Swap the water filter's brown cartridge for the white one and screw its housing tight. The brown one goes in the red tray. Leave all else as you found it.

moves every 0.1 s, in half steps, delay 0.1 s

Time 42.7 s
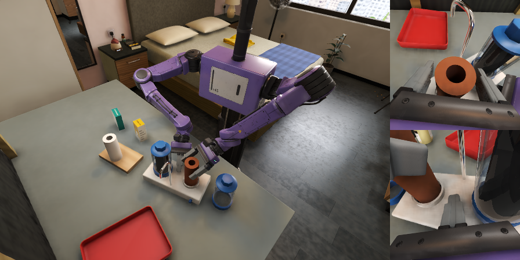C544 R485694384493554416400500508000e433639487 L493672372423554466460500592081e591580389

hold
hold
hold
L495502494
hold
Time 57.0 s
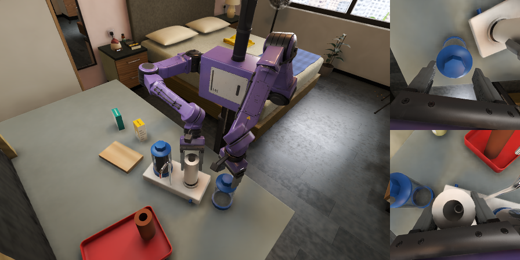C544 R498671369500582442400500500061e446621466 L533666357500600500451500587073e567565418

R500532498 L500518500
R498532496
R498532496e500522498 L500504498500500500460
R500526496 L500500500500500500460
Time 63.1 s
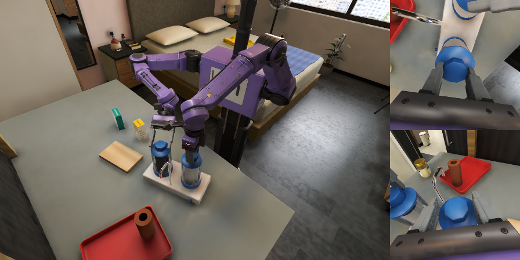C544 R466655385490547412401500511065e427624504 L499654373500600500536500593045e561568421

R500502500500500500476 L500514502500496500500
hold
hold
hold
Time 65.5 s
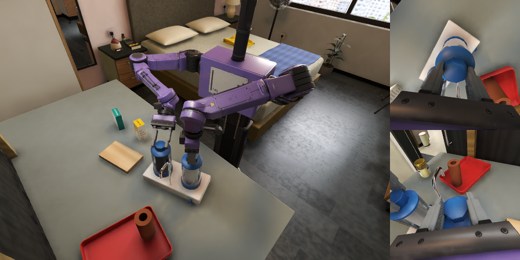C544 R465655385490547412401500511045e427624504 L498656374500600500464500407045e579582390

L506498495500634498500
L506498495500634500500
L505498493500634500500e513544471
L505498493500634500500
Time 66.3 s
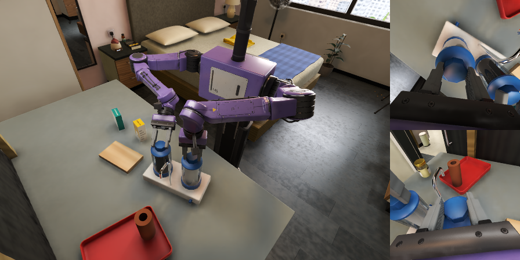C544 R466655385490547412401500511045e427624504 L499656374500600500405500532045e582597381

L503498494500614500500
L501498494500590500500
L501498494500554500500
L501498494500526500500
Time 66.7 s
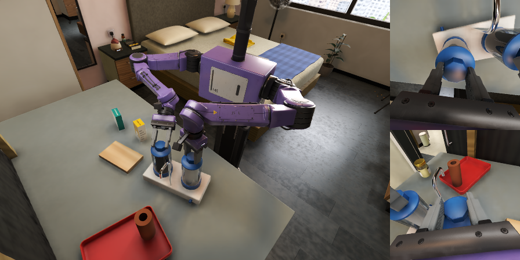C544 R466655385490547412401500511045e427624504 L499656374500600500440500580045e582602379

hold
hold
hold
L501498494500488500512
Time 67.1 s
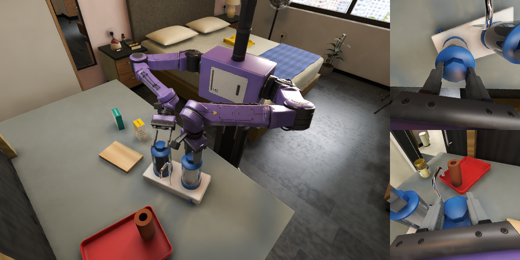C544 R466655385490547412401500511045e427624504 L499656374500600500441500581050e582602379

L499498494500472500500
L500500496500444500500e500488504
L500500500500418500500
L502500500500394500500
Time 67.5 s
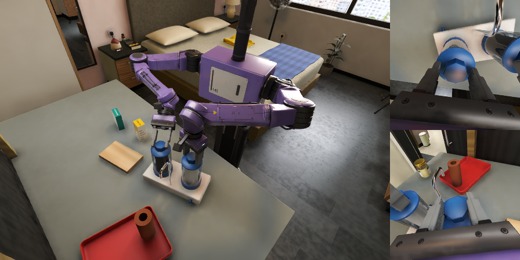C544 R466655385490547412401500511045e427624504 L499656373500600500416500554057e582600379

L502500500500380500500e498462516
L500500498500372500500
L500500498500368500500
L500500498500368500500e492458523
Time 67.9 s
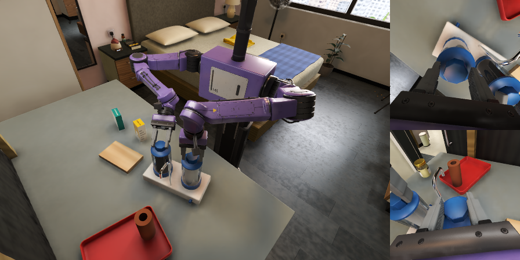C544 R466655385490547412401500511045e427624504 L499656373500600500402500480057e582593383

L500500500500368500500
L500500500500368500500e490462525
L500500500500368500500
L500500498500370500500
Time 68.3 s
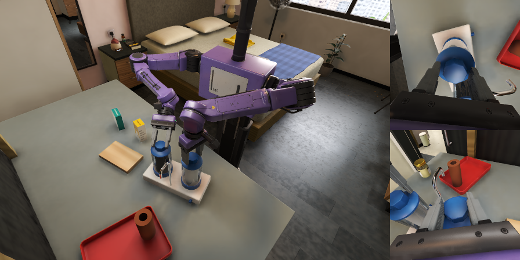C544 R466655385490547412401500511045e427624504 L499656374500600500439500421057e580586387

L500500498500370500500e485462534
L500500498500370500500
L502500500500368500500
L502500500500368500500e480466540
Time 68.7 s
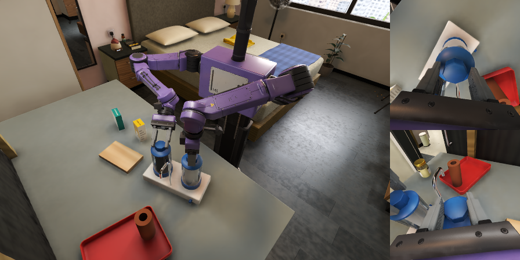C544 R466655385490547412401500511045e427624504 L499656374500600500524500403057e577579394

L502500500500368500500
L500500498500370500500
L500500498500370500500
L500500498500370500500e474476543
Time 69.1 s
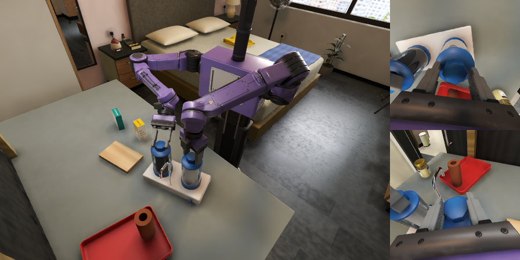C544 R466655385490547412401500511045e427625504 L499656374500600500581500442057e572573402

L500500498500368500500
L500500498500368500500
L502500498500372500500
L500500498500388502500
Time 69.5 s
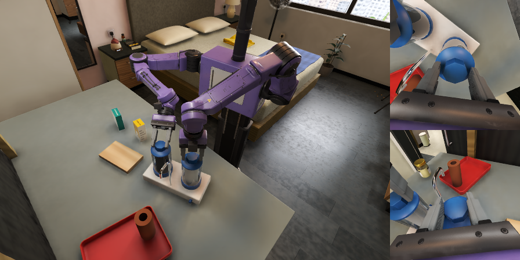C544 R466655385490547412401500511045e427624504 L498656374500600500596500527057e567570410

L502500498500408502500
L500500498500442500500
L502500498500474500460
L500500500500506500460e505502491
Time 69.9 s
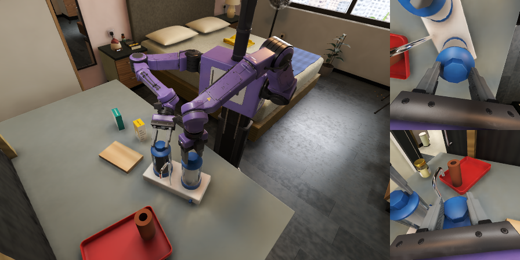C544 R466655385490547412401500511045e427624504 L498656373500600500582500557048e564569415

L502502500500528500460
L502502500500558500490
L502502500500582500490
L502502500500606500490
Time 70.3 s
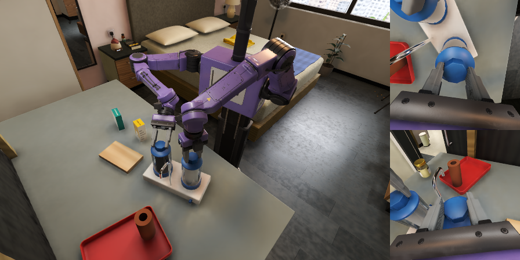C544 R466655385490547412401500511045e427624504 L498656373500600500595500532045e566569411

L502502500502618500500
L502502500502626500500e531520449
L502502500502626500500
L502502500502628500500
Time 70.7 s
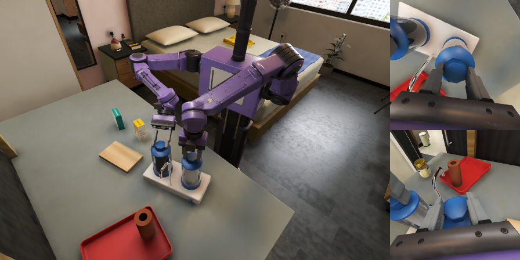C544 R466655385490547412401500511045e427624504 L498656373500600500591500459045e571572404

L502502500502628500500e526530451
L502502500500628498500
L502502500500626498500
L502502500500626498500e520538456
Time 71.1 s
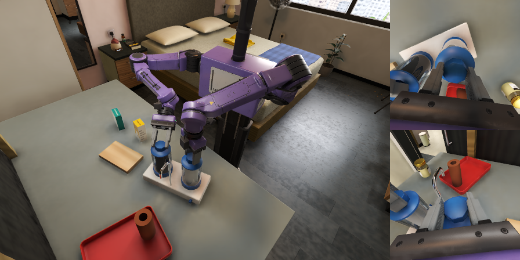C544 R466655385490547412401500511045e427624504 L498656374500600500536500407045e576577396

L502502498500626498500
L502502498500628500500
L502502498500628500500
L502502498500628500500e515542466
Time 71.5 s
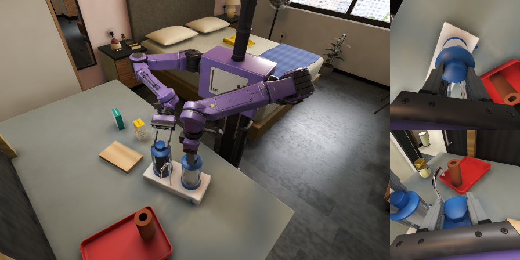C544 R466655385490547412401500511045e427624504 L498656374500600500460500408045e579583389

L502502498500628500500
L502502498500628500500
L502502498500626500500e510542473
L502502498500626500500
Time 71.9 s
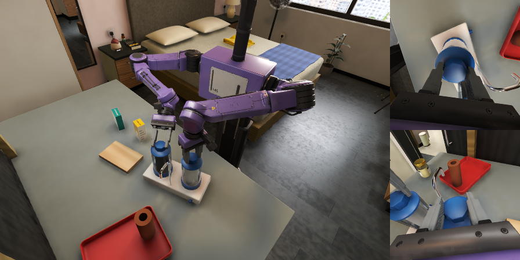C544 R466655385490547412401500511045e427624504 L498656374500600500407500463045e581591384

L502502498500626500500
L502502498502628500500e506544479
L502502498502628500500
L502502498500628500500
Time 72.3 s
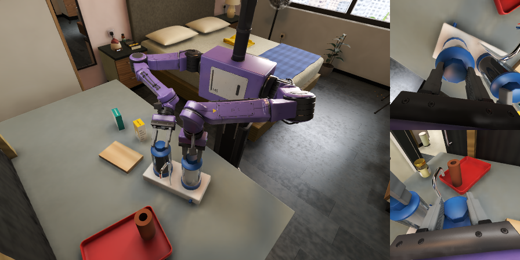C544 R466655385490547412401500511045e427624504 L498657374500600500408500539045e582598380

L502502498500626500500e501544484
L502502498500626500500
L502504498500628500500
R502502498500502500500 L502504498500628500500e497544488
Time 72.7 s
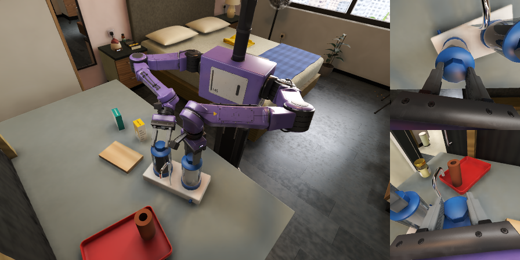C544 R466655385490547412401500511045e427624504 L498657374500600500462500593045e582605378

R502502498500504500500 L500504498500624500500
R502502498500508500500 L502502498500608500500
R500502498500510500500 L502502498500586500500
R500502498500512500500 L502502498500554500500
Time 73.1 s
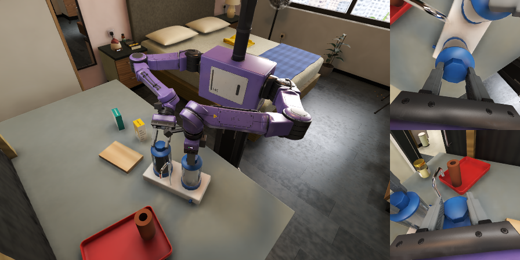C544 R465655385487547412401500514045e427624503 L498657373500600500532500595045e582611376

R500502500500512498500
L502502498
hold
hold
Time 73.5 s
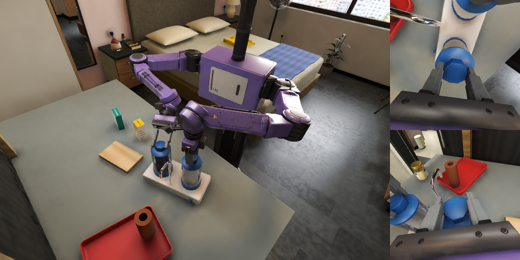C544 R465655385485546413401500517045e427624502 L498657374500600500536500593044e582612376

R502502500502504500500 L502502498500498500512
L502502498500488500500
L502502500500466500500e502492502
L500500502500446500500
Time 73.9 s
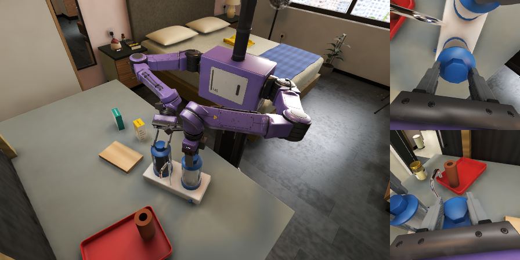C544 R465655385484547413402500518045e427624502 L498657373500600500529500596056e582611376

L500500502500426500500
L500498502500418500500e498478504
L502500500500424500500
L502500500500438500500
